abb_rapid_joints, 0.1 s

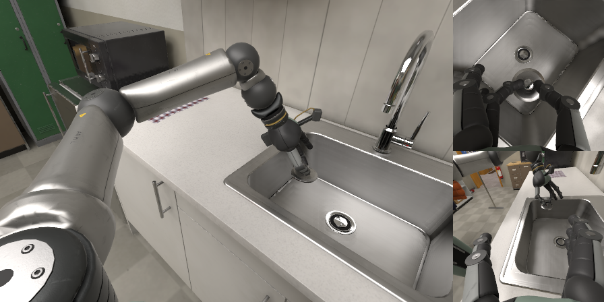R joints 85 40 -63 78 -70 50 137, 582 -59 1089, -18 92 -36, 98 18 -4, 126, tips 0 -75 145, 23 74 147, 0 74 147, -23 74 147. L joints 89 60 -74 95 -73 12 164, 621 261 966, 32 -47 -83, -81 -58 1, 15, tips 0 18 144, 23 -79 145, 0 -15 146, -23 -79 145. Torso joints 631. Camera 119 61 1374, 59 56 -58, 69 -73 0
T_ROB_R: MoveAbsJ [84.6,40.3,-63.5,78.4,-69.9,49.9,137.3], vmax, fine, tool0;
T_ROB_R: g_MoveTo 126.1;
T_ROB_R: Set_thumb [0.0,-75.3,145.1];
T_ROB_R: Set_index [23.0,73.6,146.7];
T_ROB_R: Set_middle [0.0,73.6,146.7];
T_ROB_R: Set_ring [-23.0,73.6,146.7];
T_ROB_L: MoveAbsJ [88.9,60.4,-73.5,95.5,-72.6,12.2,164.4], vmax, fine, tool0;
T_ROB_L: g_MoveTo 14.7;
T_ROB_L: Set_thumb [0.0,17.5,144.3];
T_ROB_L: Set_index [23.0,-79.0,144.6];
T_ROB_L: Set_middle [0.0,-14.9,146.1];
T_ROB_L: Set_ring [-23.0,-79.0,144.6];
Set_torso [631.0];

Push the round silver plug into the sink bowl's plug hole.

T_ROB_R: MoveAbsJ [84.6,40.3,-63.4,78.4,-69.8,49.9,137.3], vmax, fine, tool0;
T_ROB_L: MoveAbsJ [85.0,55.5,-74.8,91.9,-68.0,8.5,163.8], vmax, fine, tool0;
T_ROB_L: g_MoveTo 0.5;
T_ROB_L: Set_thumb [0.0,6.1,140.1];
T_ROB_L: Set_middle [0.0,4.0,138.1];
